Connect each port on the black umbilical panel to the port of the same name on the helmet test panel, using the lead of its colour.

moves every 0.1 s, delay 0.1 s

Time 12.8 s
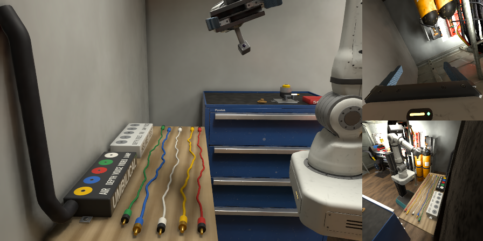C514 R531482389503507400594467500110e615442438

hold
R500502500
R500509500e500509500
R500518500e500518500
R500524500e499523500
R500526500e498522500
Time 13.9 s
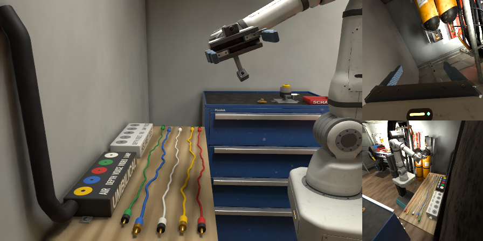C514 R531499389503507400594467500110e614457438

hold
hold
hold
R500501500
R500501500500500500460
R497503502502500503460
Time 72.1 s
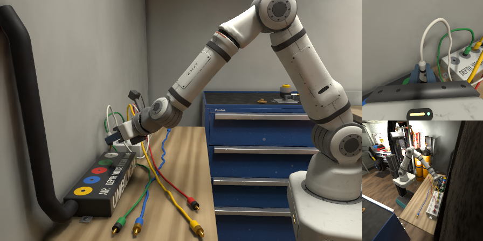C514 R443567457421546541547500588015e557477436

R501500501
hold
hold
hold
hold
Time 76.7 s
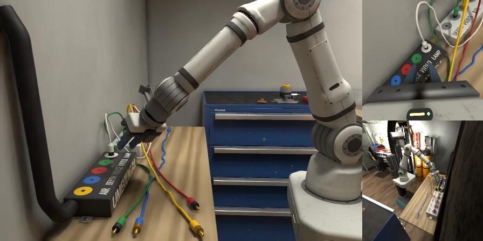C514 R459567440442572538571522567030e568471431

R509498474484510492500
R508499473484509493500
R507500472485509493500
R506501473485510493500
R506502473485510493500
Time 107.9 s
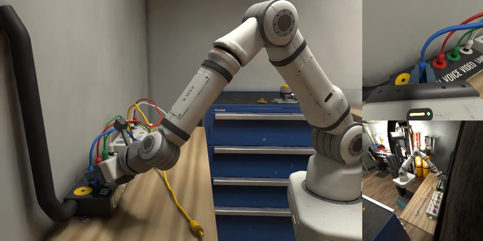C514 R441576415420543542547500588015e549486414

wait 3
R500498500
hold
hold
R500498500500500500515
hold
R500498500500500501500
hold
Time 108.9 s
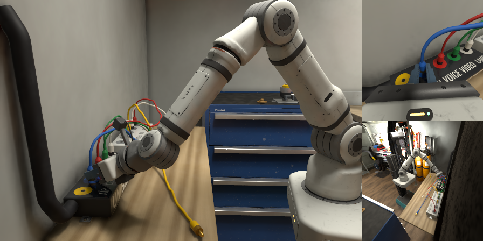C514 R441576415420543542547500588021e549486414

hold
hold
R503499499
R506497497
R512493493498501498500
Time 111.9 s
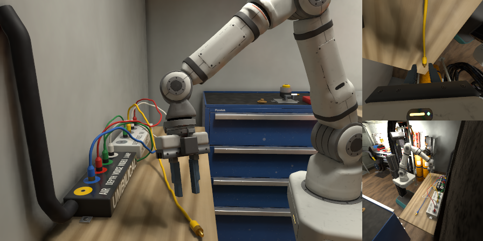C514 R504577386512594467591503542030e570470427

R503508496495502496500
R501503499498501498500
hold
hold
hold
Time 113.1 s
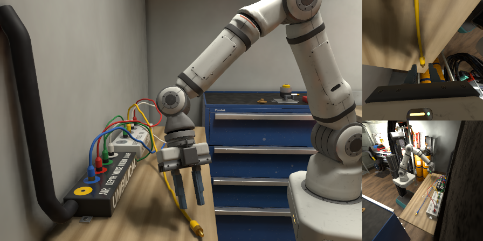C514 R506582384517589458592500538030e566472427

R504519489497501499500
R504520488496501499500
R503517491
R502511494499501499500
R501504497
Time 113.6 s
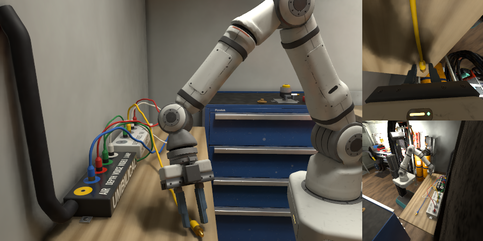C514 R507591379518587454593500537030e561475424

R501501499
hold
R500500500500500500470
hold
hold
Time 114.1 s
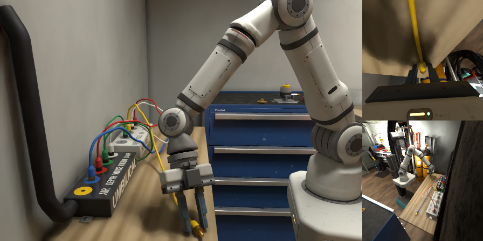C514 R507592378518587453593500536022e560476424

hold
hold
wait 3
R500494501501499501500
R499488502503499503500
R498477503506497506500
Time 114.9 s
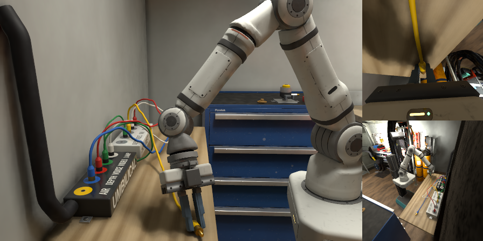C514 R507591378518587454593500537015e561475424

R495469505509496509500
R491464508512495511500
R488463510513494511500
R483465510514494511500
R480468511514494512500
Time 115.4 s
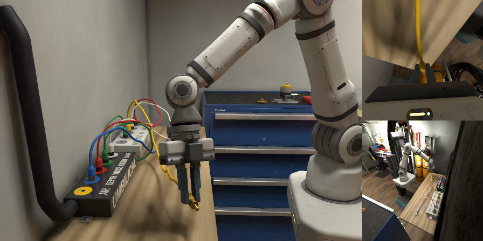C514 R504575382507595471589508544015e573469425

R477472512514494512500
R474475512514494512500
R471479512514494512500
R470482512514494512500
R469485511513494512500
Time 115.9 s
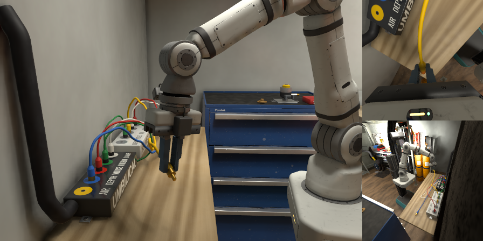C514 R491561388487599495581513556015e578467424

R468488511513494513500
R467491511514494513500
R468494510514494512500
R468497509514494512500
R468500509514494513500
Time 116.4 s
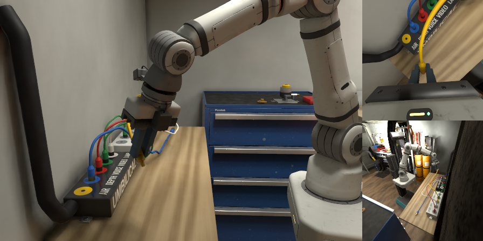C514 R474555394465592516571515568015e574469421

R468502509513493513500
R468505508513493512500
R469508507514494512500
R470510506514494512500
R472512506514494513500
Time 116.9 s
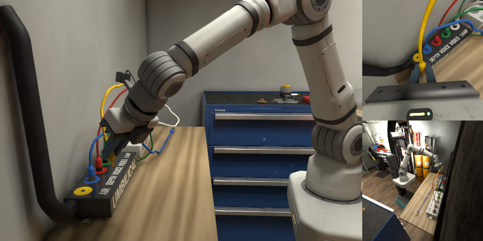C514 R459556398446578531561512578015e566474416

R473515506513494513500
R474518504513494512500
R476519503513494511500
R483515501510495509500
R489510500507497506500
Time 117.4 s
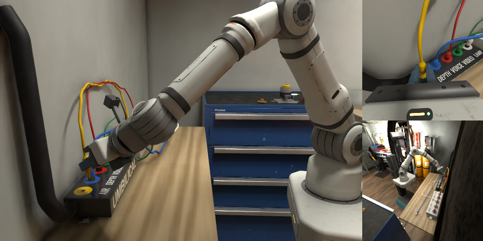C514 R443565401425553541549503587015e555482411

R495505500
R498502500501499501500
hold
R501499501
hold
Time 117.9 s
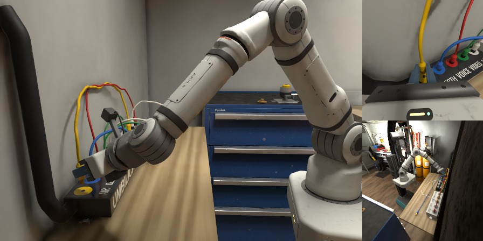C514 R440568401421546541546500589015e552485409

hold
hold
R500505500501500501500
R500510500501500502500
R500511500
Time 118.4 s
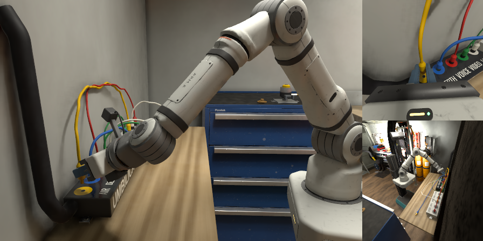C514 R440569401421545542547500589015e552485409

R500508500
R500508500
R500509500
R500511501
R499515500
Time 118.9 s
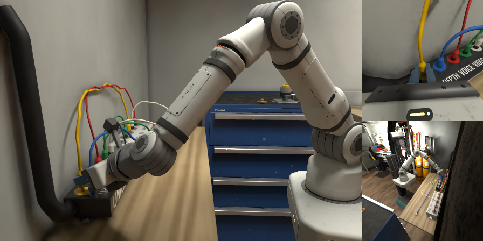C514 R440574401421544542547500588015e549488408

R499521501499500498500
R499524501498500496500
R498524501
R498521501
R499512500499500496500
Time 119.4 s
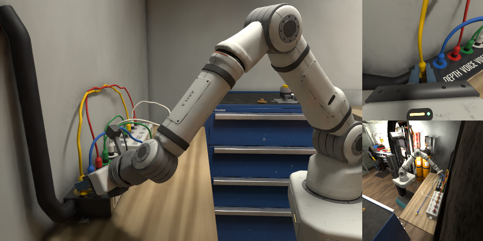C514 R440577401420543542547501588016e548490407

R499505500500500498500
R499502500
R499499500
hold
R500499500500500500500
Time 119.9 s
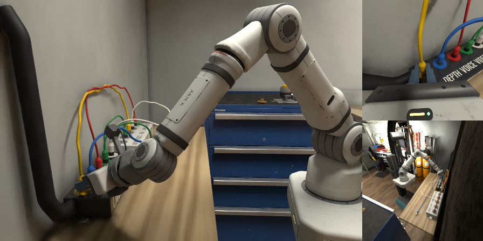C514 R440577401421544542547500588015e548489407

hold
hold
R500499500500500500515
hold
hold
hold
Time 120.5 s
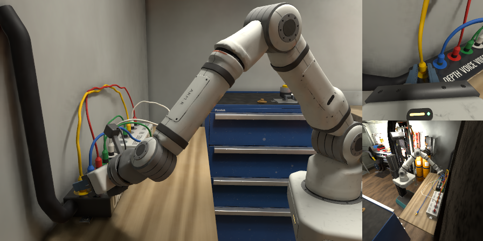C514 R440576401421544542547500588024e548489407

hold
R504498498
R510495495501499499500
R520488488502497498500
R529482483503495496500
R538477480504493493500
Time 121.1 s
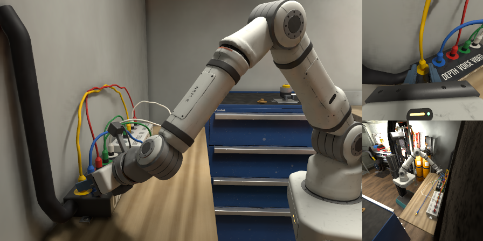C514 R444574398420544541545498589030e552486407

R543474481505492490500
R545471484505491489500
R545469489506490489500
R545468496506490490500
R545468503506490490500
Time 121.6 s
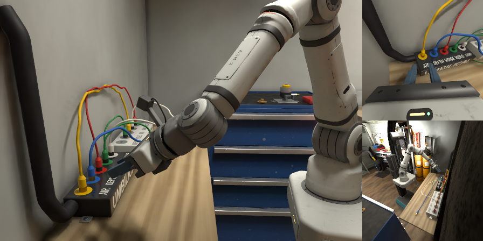C514 R464562390422553534532486594030e572472412

R544469511506491489500
R542469519506491489500
R539471527506491489500
R536473534506490489500
R532477539506490489500
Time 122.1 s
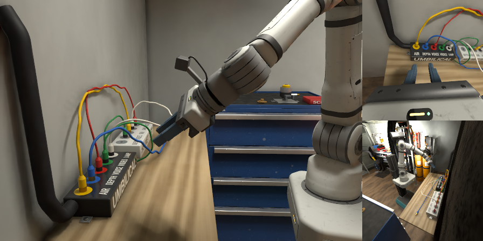C514 R489544396428564527508470595030e597462428

R529480544506491489500
R525483548506491490500
R521485550506491490500
R518488552506491489500
R515490554506490489500
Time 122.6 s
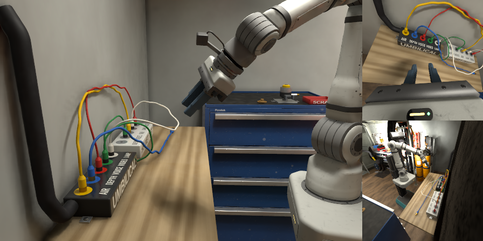C514 R503534420437575522485461591030e621461442

R512493555507490490500
R510495556507491490500
R507498557507491489500
R505500558507491489500
R503503558507490489500
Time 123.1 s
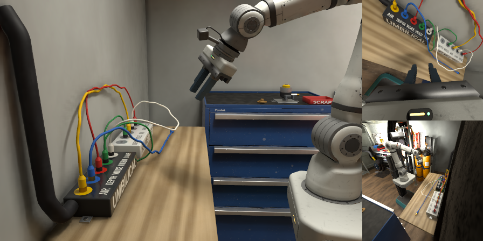C514 R510531448448583520461457581030e631463438

R501504557506490489500
R499506557506491489500
R497508558507491490500
R495510557507490490500
R494512556507490489500
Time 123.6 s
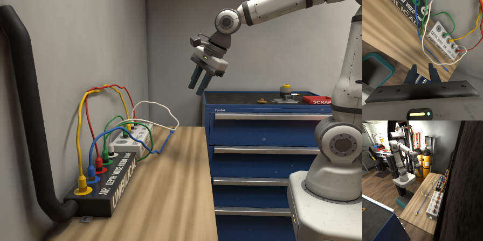C514 R510532475460589520441458569030e619461435

R492514556507491489500
R490515556507491489500
R489517555507490489500
R487519553507490490500
R486521552507491490500
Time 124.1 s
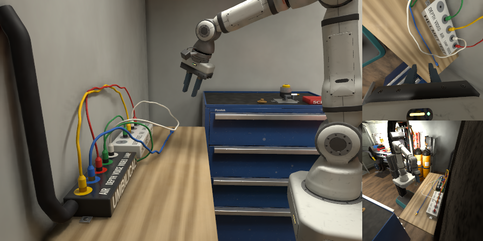C514 R506540507474593525421465550030e598462446

R485523551507491489500
R483526550507490489500
R482527548507490490500
R481529546506490490500
R481532544506490489500
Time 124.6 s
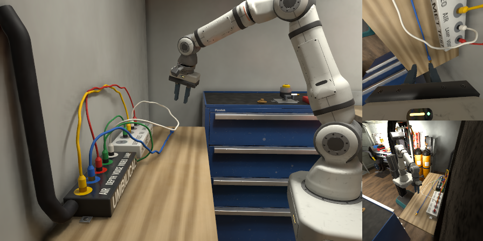C514 R498552533487594532408476532030e578469462

R480536542507490489500
R480538538507490490500
R483541534507490490500
R486542529507491491500
R490535520505493493500
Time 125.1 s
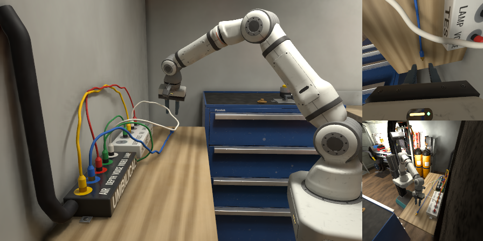C514 R489568552497592539402491514030e559485478

R494525512504495495500
R497513506
hold
hold
hold
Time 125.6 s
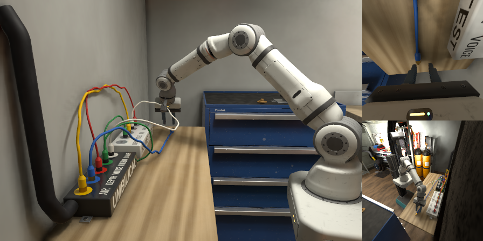C514 R485582560502589545400499505030e552493482

R505504496502503499500
R509510493503506499500
R509517497503505500500
R506521504502503500500
R504519507
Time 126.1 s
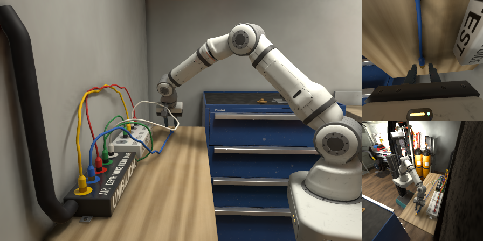C514 R488587559505587549401500511030e552492482

R501512506
R501505503
hold
hold
R500499500500500500470
hold
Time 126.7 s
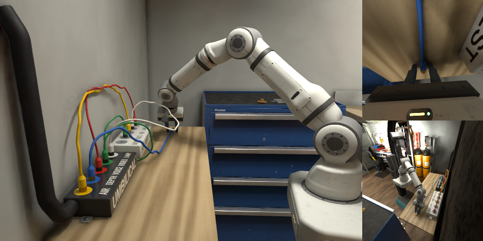C514 R489591561506587549401500512030e551495484

hold
R500500500
hold
hold
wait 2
R500495499498501501500
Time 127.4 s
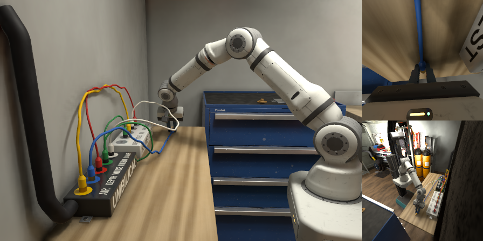C514 R489591561506587549401500512015e551495484

R499487496497502502500
R497476491493505505500
R496469485489507508500
R494467479487508510500
R493468474486509511500
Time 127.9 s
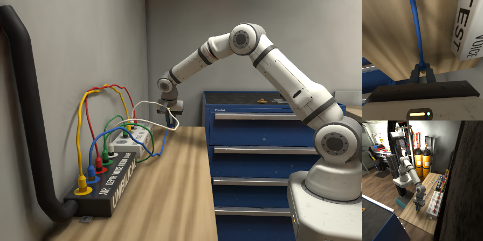C514 R488584558503591542402496517015e554491482

R491472470485509511500
R491476468485509511500
R490479466485509511500
R489481465485509512500
R488484466485509511500
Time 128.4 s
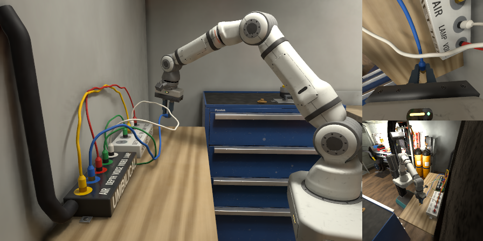C514 R483569542488598516409482537015e561484478

R488487466485509511500
R487489465485508511500
R487490466485508511500
R485491467486509511500
R485494467485509511500
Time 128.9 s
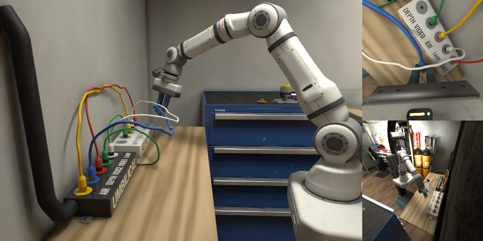C514 R477562525470595495419478554015e565479473

R484495467485509512500
R483497468485509512500
R482499469486509511500
R481501470486509511500
R479503472485509511500
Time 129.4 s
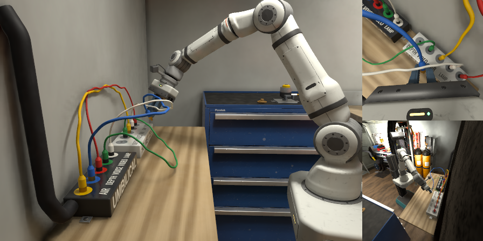C514 R468560506447582477436480574015e568476470

R477505474485509511500
R475507477486509511500
R474509480486509511500
R472512485485508511500
R472514490486508511500
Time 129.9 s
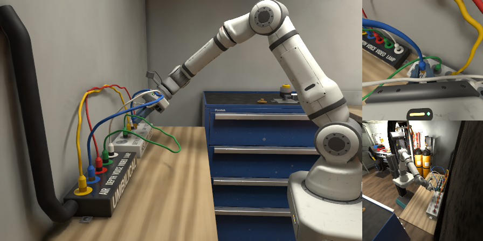C514 R456562494430564468451489586015e564478469

R477512494489507509500
R485507497493505506500
R492503499496503503500
hold
hold
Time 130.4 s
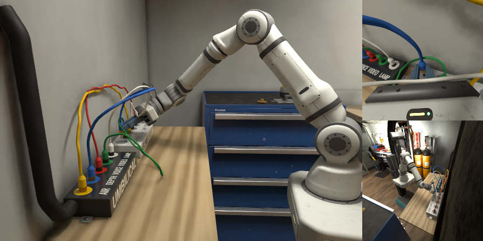C514 R445568490418546467462500593015e556484472

hold
hold
hold
hold
hold
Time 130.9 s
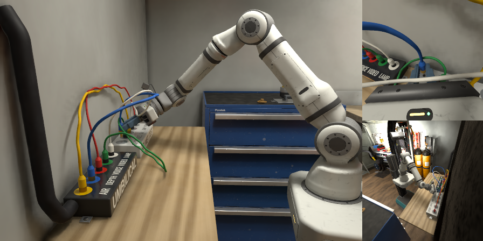C514 R445568490417546467463500593015e556484472

hold
R499505500500500501500
R499510500499500502500
R499512500
R500509500499500501500
